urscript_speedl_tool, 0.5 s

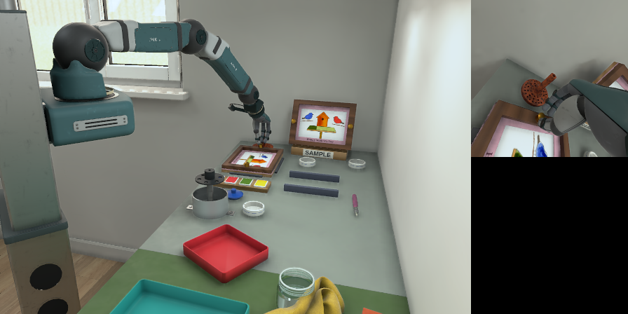R 106 448 1460, 0 100 0, 62 0 79, 14, tips 15 32 124, 23 61 125, 6 61 125. Base. Camera 507, 0 34 94, 100 0 0

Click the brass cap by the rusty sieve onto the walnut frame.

speedl(in_tool([0.000, 0.000, -0.006, 0.00, 0.00, 0.00]), a=5)
rq_move(255)
set_thumb([0.000, 0.006, 0.000])
set_index([0.000, -0.013, 0.000])
set_middle([0.000, -0.012, 0.000])
set_base([0.000, 0.000, 0.000])
